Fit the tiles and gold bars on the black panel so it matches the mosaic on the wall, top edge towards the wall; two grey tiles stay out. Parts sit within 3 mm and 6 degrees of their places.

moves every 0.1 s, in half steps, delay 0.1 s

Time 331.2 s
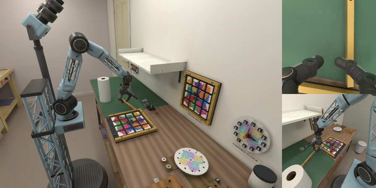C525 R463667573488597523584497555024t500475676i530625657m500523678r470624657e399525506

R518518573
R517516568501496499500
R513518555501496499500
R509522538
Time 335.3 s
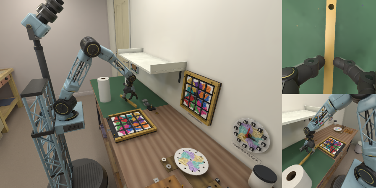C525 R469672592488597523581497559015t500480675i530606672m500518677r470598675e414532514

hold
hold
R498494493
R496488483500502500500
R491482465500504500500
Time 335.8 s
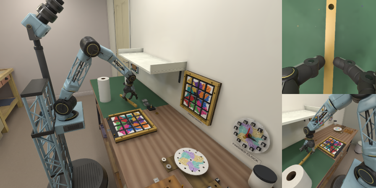C525 R468670592487597523581497559015t500480675i530606672m500518677r470595676e412531513

R487484448500504500500
R482488430500506500500
R478492416500506500500
R477496409500508500500
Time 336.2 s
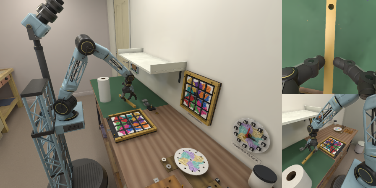C525 R466668582488597523582496556015t500480675i530606672m500518677r470595676e405527509

R477498409499508501500
R477500409499506501500
R478500411499506501500
R477500409500506500500
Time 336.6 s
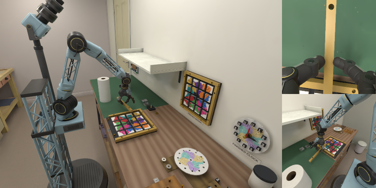C525 R461667563490597524585496552015t500480675i530606672m500518677r470595676e394523504

R477498412500506500500
R477500412499508501500
R477500409497508500500
R477500409497506500500
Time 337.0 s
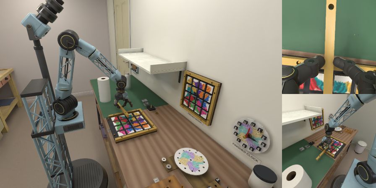C525 R456667544491596525588496547015t500480675i530606672m500518677r470595676e384520501

R475498411499506501500
R477500412499508501500
R478500411499506501500
R475500411499506501500
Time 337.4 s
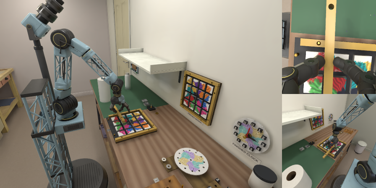C525 R451667525493596525590496542015t500480675i530606672m500518677r470595676e375518500

R478502411
R478506411497502500500
R478510413
R482518427
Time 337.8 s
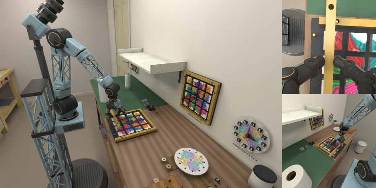C525 R446668506493596526592496540015t500480675i530606672m500518677r470595676e371517498

R487524443
R492526464
R496520480
R497512495
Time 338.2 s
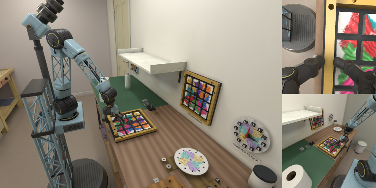C525 R443672493493597525592496540015t500480675i530606672m500518677r470595676e374518494

hold
hold
R500498500
hold
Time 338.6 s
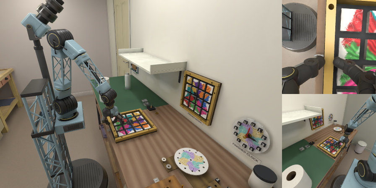C525 R442674492493597525592497540015t500480675i530606672m500518677r470595676e375518493

R499504499500502500500
R499508499
R499510499
R500510500501500501500e510504482
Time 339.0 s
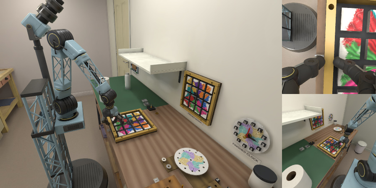C525 R442675492493597525592497539015t500480675i530606672m500518677r470595676e376518493

R500514500
R501516499
R500514500
R500512500
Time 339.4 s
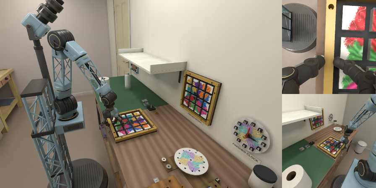C525 R442678492492596525592497539015t500480675i530606672m500518677r470595676e378519490

R500508500
hold
hold
hold
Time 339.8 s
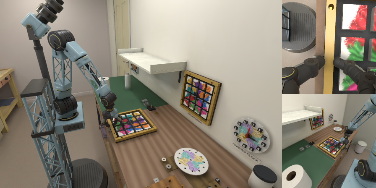C525 R442679492494597525592496539015t500480675i530606672m500518677r470597676e379519489

R500500500500500500500
hold
hold
hold
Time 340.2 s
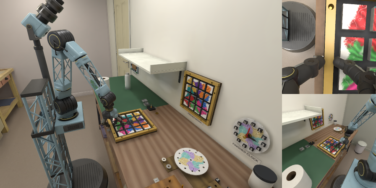C525 R442679492495597525592494539015t500480675i530606672m500518677r470596676e378519490

R500500500500500500500
hold
hold
hold
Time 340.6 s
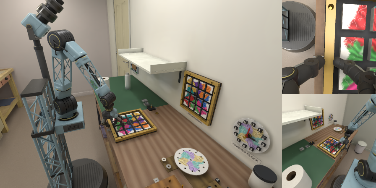C525 R442679492495597526592494539015t500480675i530606672m500518677r470596676e378519490

hold
Rt500504499i500501499m500495499
Rt500499500i500501500m500499500
Rm500501500
Rt500499500i500502499
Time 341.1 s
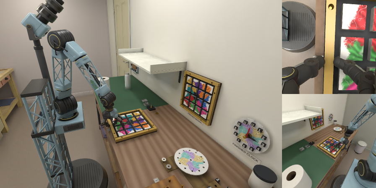C525 R442679492495597526592494539016t500480676i530604673m500519678r470596676e378519490

Rt500499500m500501500
Rt500499500i500499501
Rt500498500i500499500m500502500
hold
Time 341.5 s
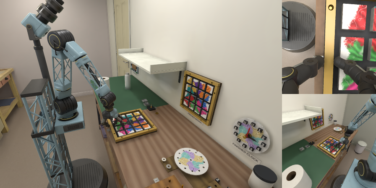C525 R442679492495597526592494539019t500478676i530606671m500520678r470596676e378519490

hold
hold
R500492500499500504500
R500478500
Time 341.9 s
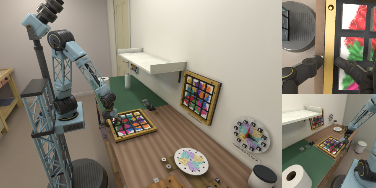C525 R442679492495597526592494539022t500476676i530600675m500522678r470596676e378519490

R501466501499500504500i500509495r500504498
R500460500t500499500i500515490r500516491
R500466500i500520486m500501500r500519489
R500478500r500518489
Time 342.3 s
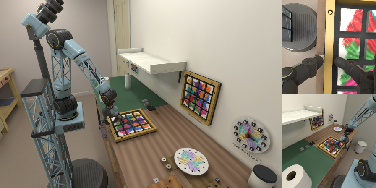C525 R442673492493597525592497539022t500476676i530604673m500522678r470600674e374518493

R500472500t500499500i500510493r500515489
R501446499i500505496r500510492
R500430500i500505496r500506495
R500432500i500507494r500505496
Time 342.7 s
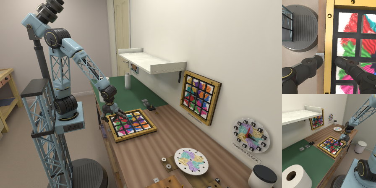C525 R442665492493597525592497539024t500475676i530618663m500522678r470620661e368517498

R501446499
R500462500
R499480501
Rr500502498
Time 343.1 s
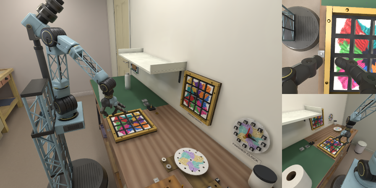C525 R442652492493597525592497539024t500475676i530624657m500523678r470623659e359516504

hold
R500500500
hold
Rr500503497
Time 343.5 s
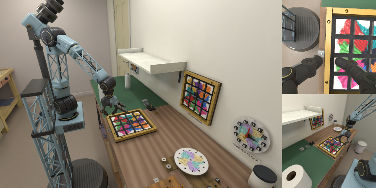C525 R442652492492597525592497539024t500475676i530625657m500523678r470623659e360516504

hold
hold
hold
hold
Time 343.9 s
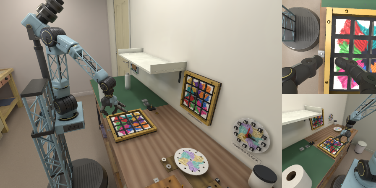C525 R442652492492597525592497539024t500475676i530625657m500523678r470622659e360516504

hold
hold
hold
hold
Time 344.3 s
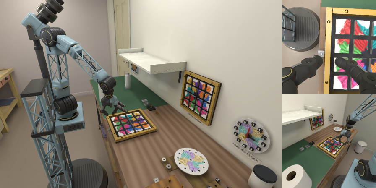C525 R442652492492597525592497539024t500475676i530625657m500523678r470622659e360516504

done
